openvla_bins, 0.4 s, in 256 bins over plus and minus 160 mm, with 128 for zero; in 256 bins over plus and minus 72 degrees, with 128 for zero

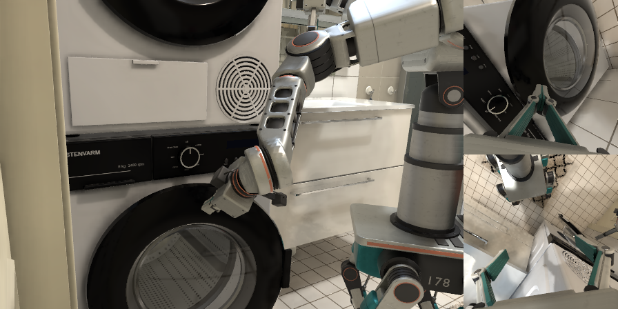R 229 -287 1057, -3 97 23, -24 21 -95, 144. L -51 120 841, -43 37 82, -38 75 -54, 0. Camera 1014, 3 -97 -23

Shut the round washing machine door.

128 128 128 128 128 128 255 179 158 159 140 130 108 0
